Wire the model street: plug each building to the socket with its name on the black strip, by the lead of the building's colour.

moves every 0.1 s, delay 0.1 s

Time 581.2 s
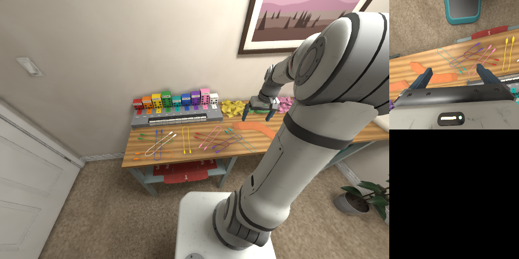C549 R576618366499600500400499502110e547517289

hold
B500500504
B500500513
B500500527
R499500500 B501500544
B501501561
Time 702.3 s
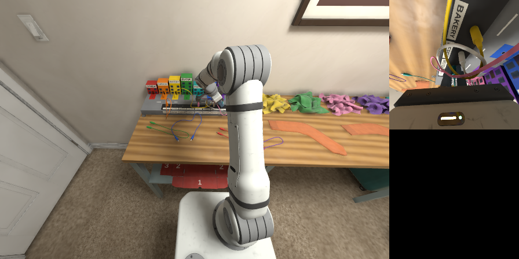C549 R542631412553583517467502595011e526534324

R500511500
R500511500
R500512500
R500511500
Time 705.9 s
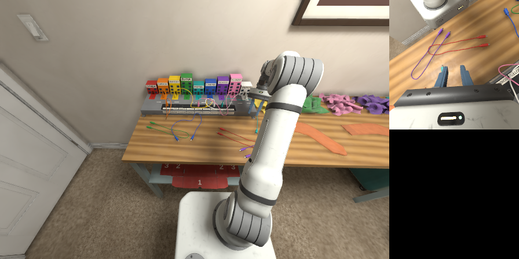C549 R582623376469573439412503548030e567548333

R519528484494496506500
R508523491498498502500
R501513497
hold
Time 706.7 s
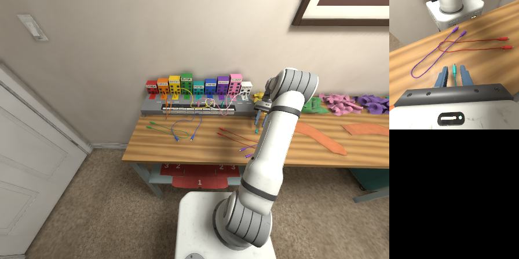C549 R588635370467566432410500543030e572553336

R497517494
R498518494
R498515495
R499510496
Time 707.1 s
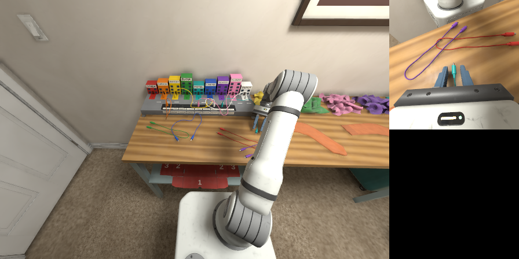C549 R587642368467565432410501544030e572554337

R500505498
R500502499
hold
R500502499500500500470
hold
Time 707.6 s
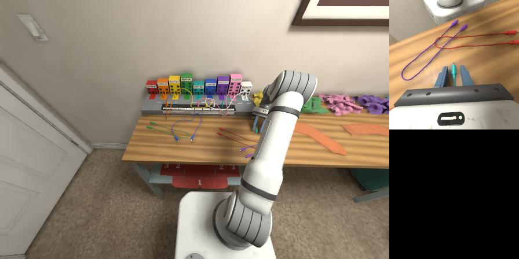C549 R587643368467566432410500544030e572554337

hold
hold
hold
hold
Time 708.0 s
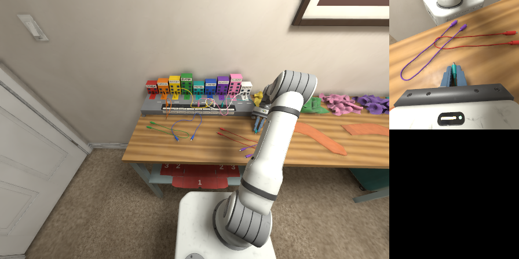C549 R587643368466565432410500544011e572554337

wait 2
R497491502
R492480507
R482469515502501498500
R473467522505501497500
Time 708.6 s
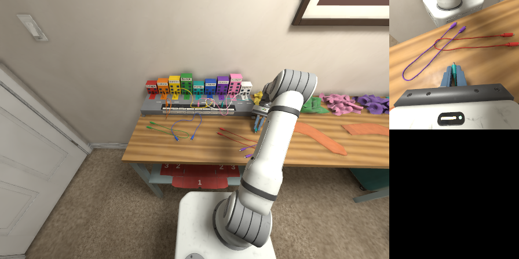C549 R585637370467566432410500544011e569552336

R464469528511502493500
R459473532517503489500
R456476534523503486500
R456479534525503484500
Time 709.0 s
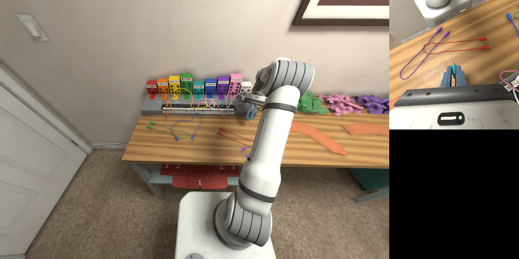C549 R570625382474581447412503547011e557541330

R456480534526504483500
R455481535527504483500
R454481535527504483500
R454482535527504483500
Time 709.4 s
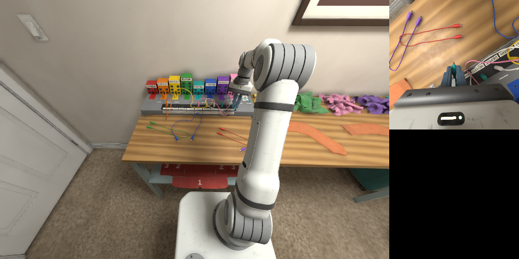C549 R551617396495598481416506554011e542530318

R455483536527504483500
R455484536527504483500
R455485536526504483500
R454487535526504483500
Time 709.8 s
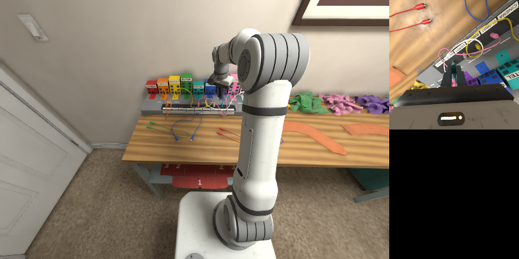C549 R532611411520596518421505561011e530526312

R454490536525503485500
R454495535522503486500
R459503535515502490500
R464509533510501494500
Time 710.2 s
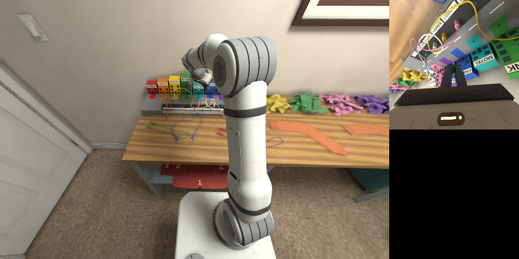C549 R513607426541579545424501565011e517532318

R479514526505501497500
R492516517
R499511508
hold
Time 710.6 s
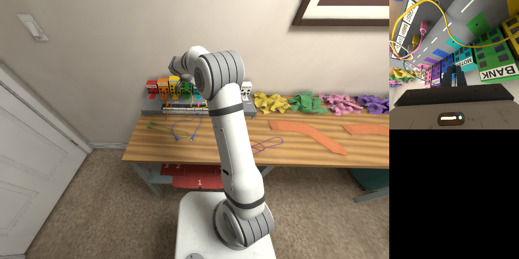C549 R506614435544575550425500566011e512538325

hold
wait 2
R500500500
R500501500
hold
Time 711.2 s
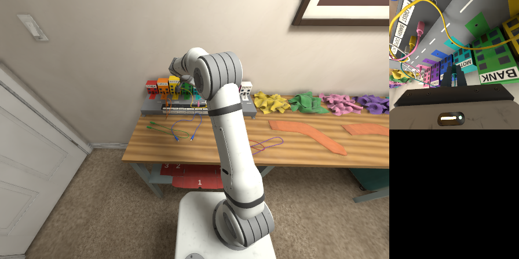C549 R506613436544575550425500566011e512538325

hold
hold
R501509500
R501518499
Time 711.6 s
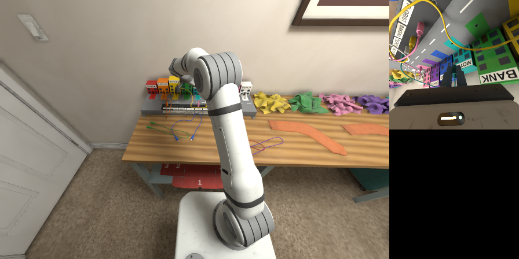C549 R506615436544575550425500566011e512539326

R501526499
R500528500
R500526500
R500520500
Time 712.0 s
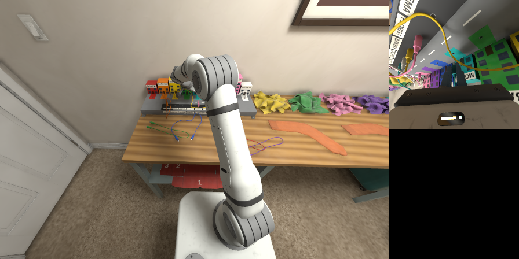C549 R506626435544575549425500566011e511542328

R500512499
R500508500
R500507500
R500508500
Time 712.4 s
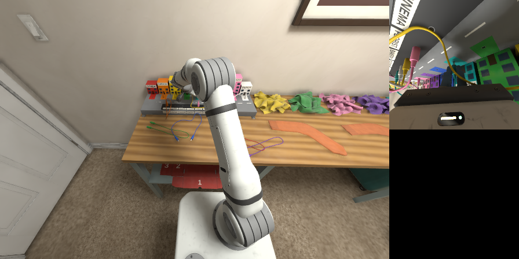C549 R506630435544575550425500566011e511543330

R500510500
R500513500
R500514500
R500513500
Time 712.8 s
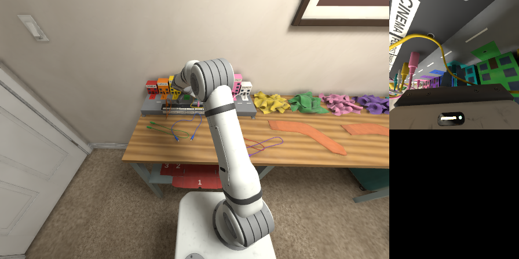C549 R506632436545574551425500566011e510544331

R500512500499499501500
R500511500
R500505500
R500500500
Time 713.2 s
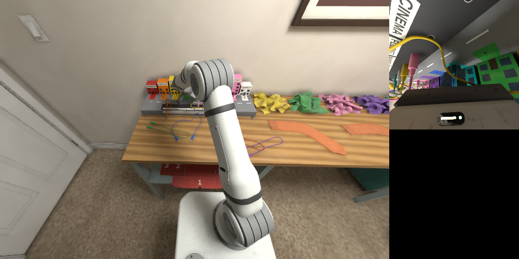C549 R506632436544574551425500566011e510544330

R500499500
hold
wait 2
R500498500
hold
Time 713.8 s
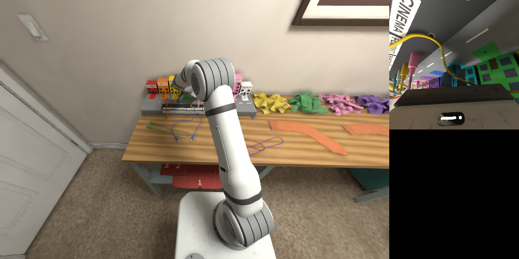C549 R506632435544575550425500566011e511543330

hold
R500498500500500500515
hold
hold
hold
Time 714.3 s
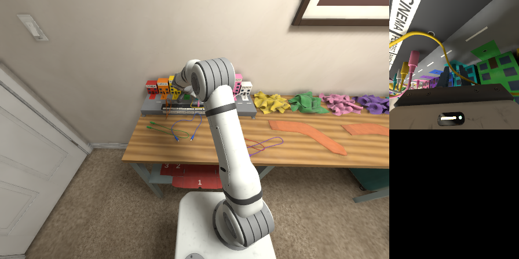C549 R506632435544575550425500566026e511543330

R497495496
R493488491
R486476484
R480466477
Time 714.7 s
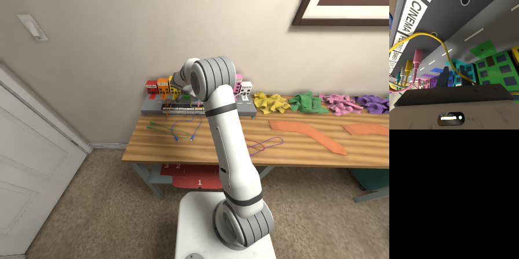C549 R502625431544575550425500566026e510540326

R478461469494500504500
R480463463485498509500
R486472459477497514505
R493485455472496517500
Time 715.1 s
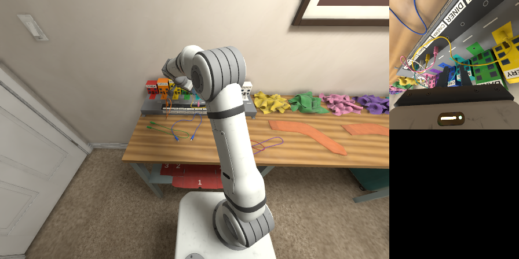C549 R495612418534587537423503564026e513532316

R499496453469495519500
R503502453468495520500
R503506453468495521500
R504509453468495520500
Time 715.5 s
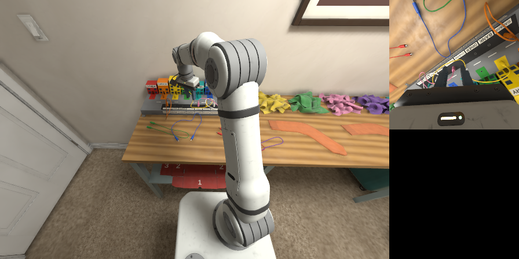C549 R495612398506600497417507556031e520529315

R504512454468495520500
R504515455468495520500
R504518455468495520500
R505520455468495520500
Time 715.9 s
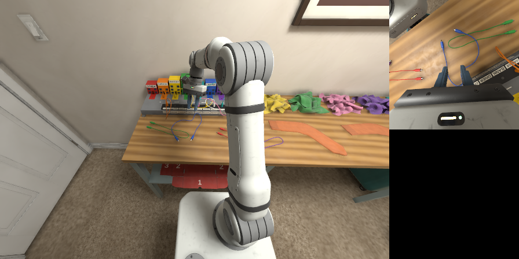C549 R496617379481587454412505546031e525532321

R504524456471496518500
R503530457476497515500
R502531464484498510500
R501528479
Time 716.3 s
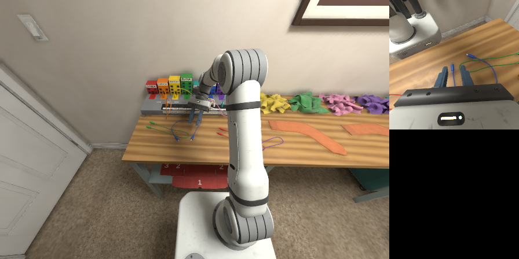C549 R497628362468562428409500541031e527538329

R500520492
hold
R500502499
hold
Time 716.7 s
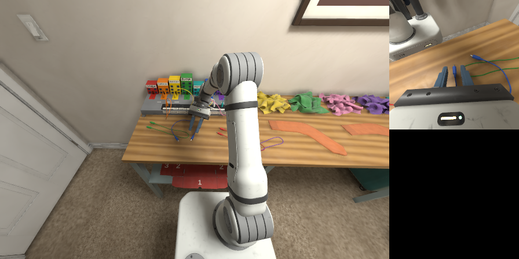C549 R497634360468560427409500541031e527540331

hold
hold
hold
R500501501
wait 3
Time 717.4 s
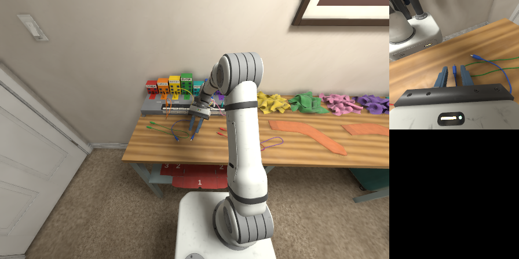C549 R497634360468561427409500541031e527540331

R499505497
R498511495500499500500
R497516493
R497517493500499501500
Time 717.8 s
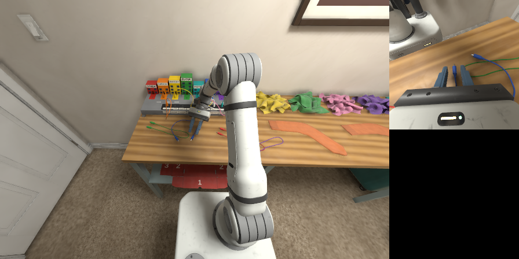C549 R497638359468560427408501540031e526541332

R498514493
R498510495500500500500
R499505497
hold
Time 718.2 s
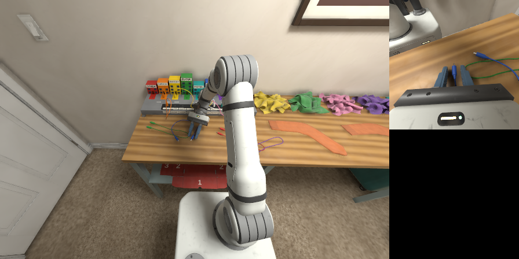C549 R496642357468560427408500540031e526542333

R500502499500500500470
hold
hold
hold
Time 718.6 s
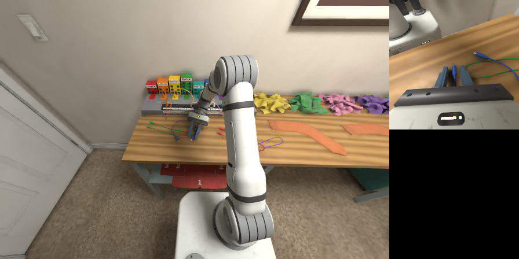C549 R496642357467560427408499540020e526542333

hold
hold
hold
hold
R501490500
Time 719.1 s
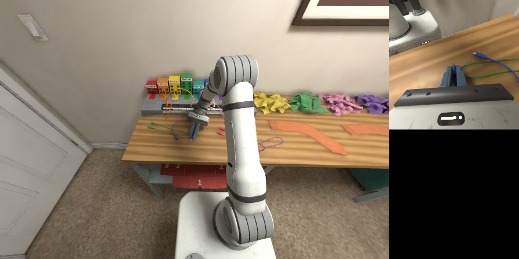C549 R496642357467560427408499540011e526542333

R500478502
R499467511505502496500
R498464521510504492500
R498469527516507486500
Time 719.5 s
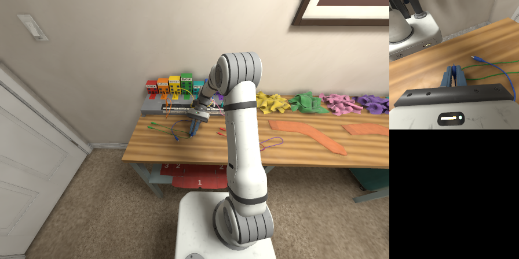C549 R495631361469567432410502543011e526537327

R498477530520509481500
R498482530523510479500
R498483530524510479500
R497484530524510479500
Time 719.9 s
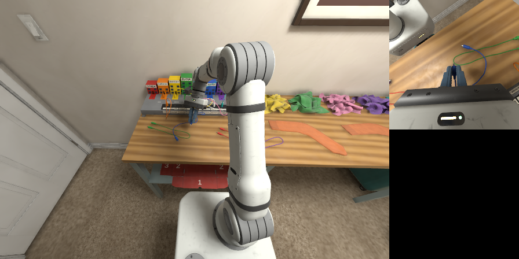C549 R495623372482588455417511554011e524529316

R498485531524510479500
R498487531523510479500
R498486531523510479500
R497487531524510479500
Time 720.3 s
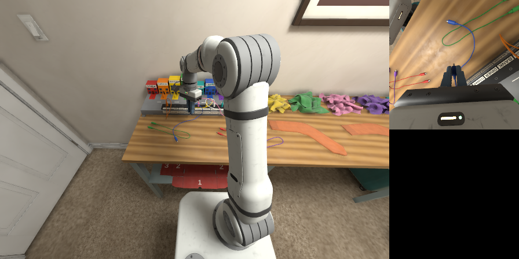C549 R494617385507599487430514570011e519527310

R497487531524510479500
R498488531524510479500
R498489533523510479500
R498490536520509482500
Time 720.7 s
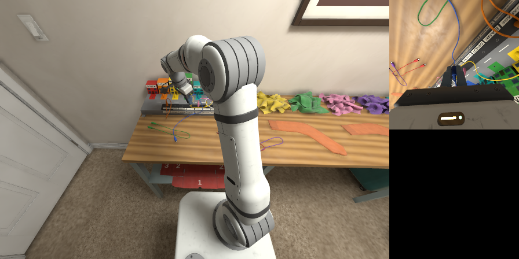C549 R493612398537591517444507583011e511529311

R498494538515507486500
R499503531509504492500
R500510520
R501508509
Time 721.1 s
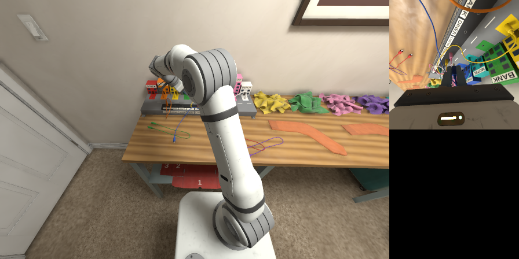C549 R492611411554579529452501588011e505536318

hold
hold
R500500499
hold
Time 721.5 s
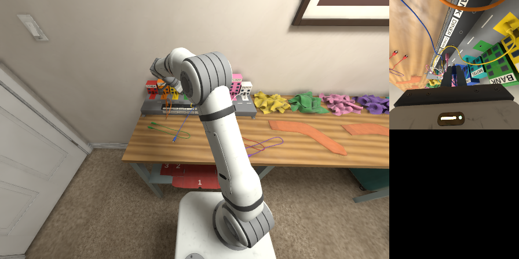C549 R492613413554579529452500588011e505537319

hold
R494504500
R489509500
R489517501501500499500
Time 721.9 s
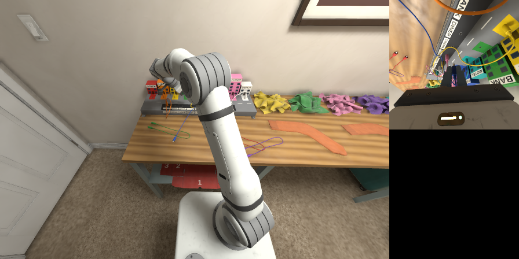C549 R490615413554579529452501588011e504538320

R494523500
R498526500
R499526500
R500522500
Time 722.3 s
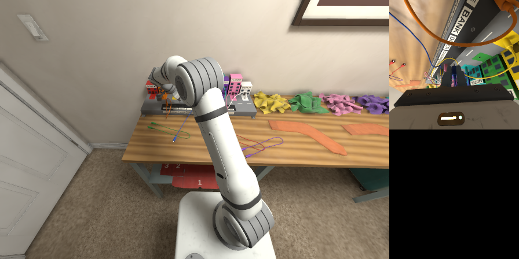C549 R489625413554579529452500588011e501541323

R501516500
R505508500
R510503500
R516500500
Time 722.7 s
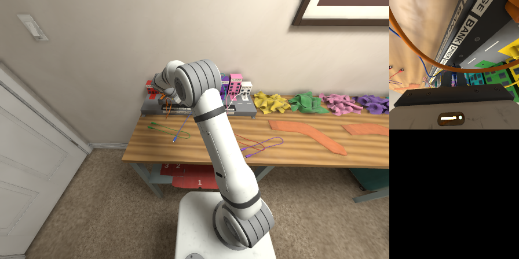C549 R491629413554579529452500588011e501542324

R521500499
R520500499
R514499500500500499500
R500499500
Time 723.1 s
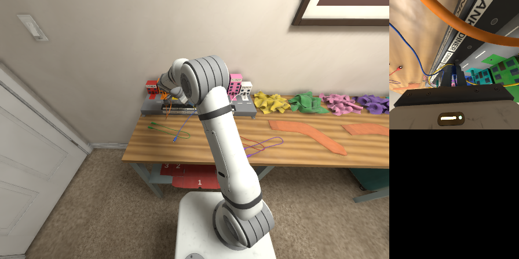C549 R498629413554579530452500588011e505540323

R489500500
R486500500
R487499500
R493499500
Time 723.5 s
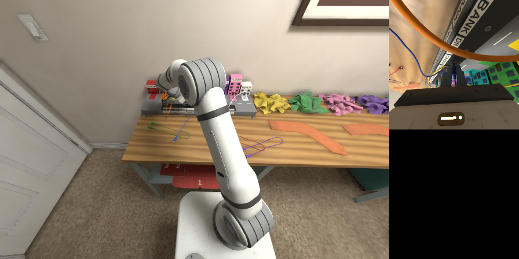C549 R493629413555578530452500588011e503541323

R497501500
R500505500
R500508500
R500511500
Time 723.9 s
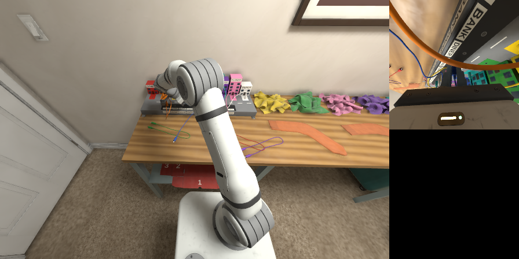C549 R493630413555578530452500588011e502542324

R500513500
R500514500
R500512500
hold
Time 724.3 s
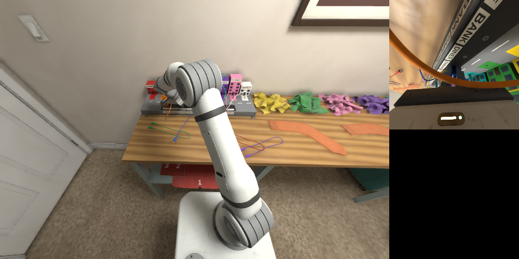C549 R492632413556577531452499588011e501543325

hold
R500506500
R500501500
R500499500
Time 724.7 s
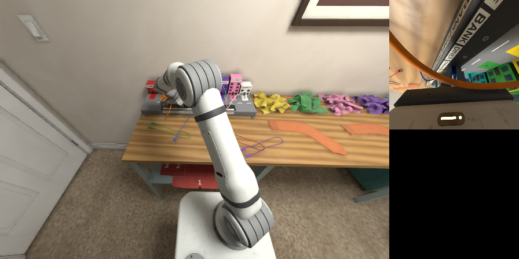C549 R492632413555578530452500588011e501542324

hold
hold
R500499500500500500515
hold
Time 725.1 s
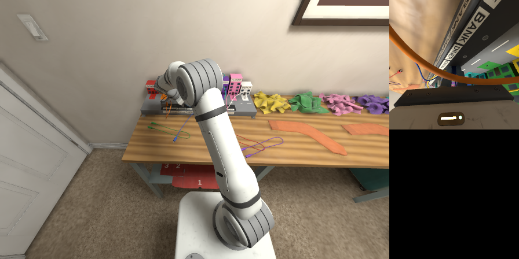C549 R493632413555578530452500588016e502542324

hold
hold
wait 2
R497496498
R492488495
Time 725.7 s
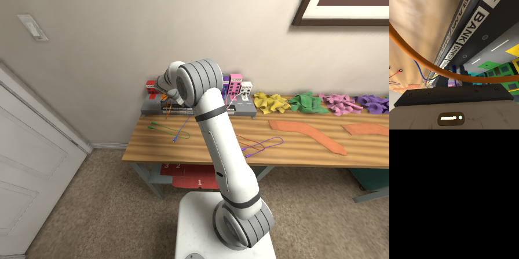C549 R492631413555578530452500588026e502542324

R484476490
R475465486499499501500
R471459482494497506500
R472461478485494513500
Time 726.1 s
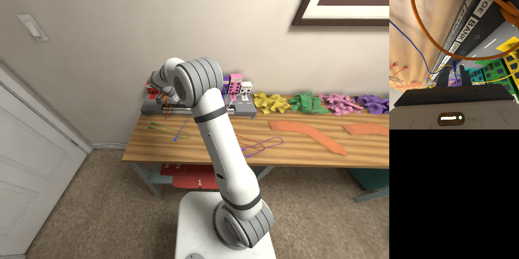C549 R485621409553579529451501587026e501538318

R480472474478491518504
R487487469475489521500
R493500465474488523500
R497507464473488523500
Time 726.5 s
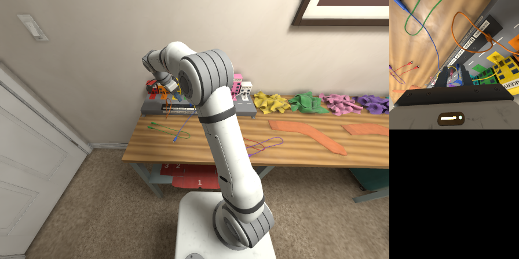C549 R476611397528596508438511578030e508532314

R499511464473489523500
R499514465473489522500
R499515465473488523500
R498517465473488523500
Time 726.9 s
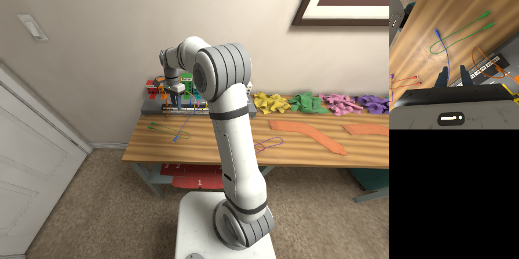C549 R475615382498596474422515561030e514532317

R499517465473489523500
R499517465473489522500
R499521465475490521500
R498527464479491518500
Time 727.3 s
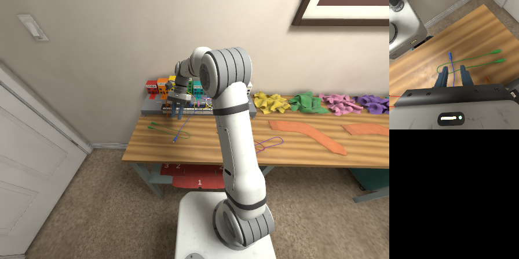C549 R475622368477575439410507543030e516538326

R498529470485494512500
R498526481493497506500
R499518492
R500508497
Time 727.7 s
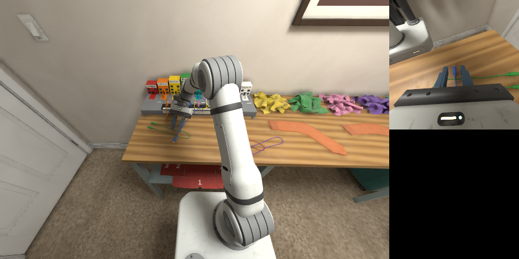C549 R474633358471560425407499536030e515543331

hold
R500500500
hold
R499503499
R498509497500499499500
